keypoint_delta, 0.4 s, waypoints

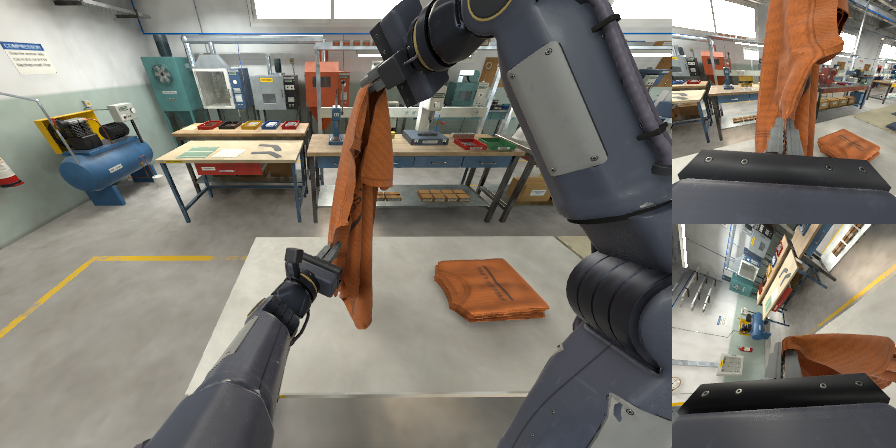R 58 29 462, -45 38 81, 58 81 -6, 3. L -3 358 416, 46 1 89, 89 4 -46, 3. Base. Head 0 35. Camera 1610, 0 58 82, 100 0 0

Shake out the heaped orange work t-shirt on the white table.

R515508497513508504506502501 L468447508491512504500506499 B500500500
